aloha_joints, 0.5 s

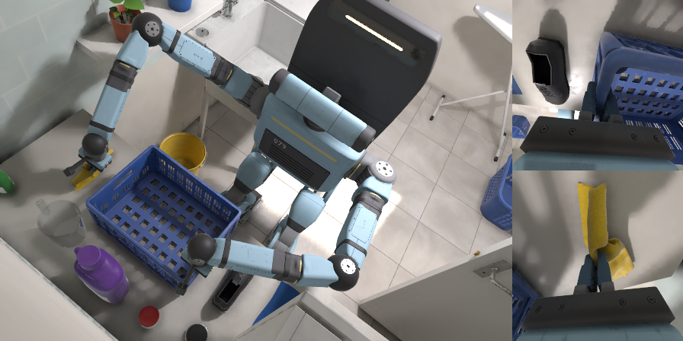R joints -41 134 12 95 -69 57 16, 588 -553 917, 2 -21 -98, 11 -97 21, 6. L joints 97 8 -90 71 -84 93 -117, 664 -22 1006, 0 0 -100, 0 -100 0, 10. Torso joints 186. Camera 935 115 2107, -52 -15 -84, -56 80 20
[1.698, 0.145, -1.573, 1.242, -1.458, 1.625, -2.042, 0.11, -0.721, 2.341, 0.202, 1.663, -1.207, 0.995, 0.285, 0.07, 0.186]

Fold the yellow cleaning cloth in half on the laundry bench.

[1.696, 0.144, -1.574, 1.242, -1.458, 1.623, -2.041, 0.00, -0.822, 2.353, 0.293, 1.710, -1.296, 0.952, 0.361, 0.05, 0.187]
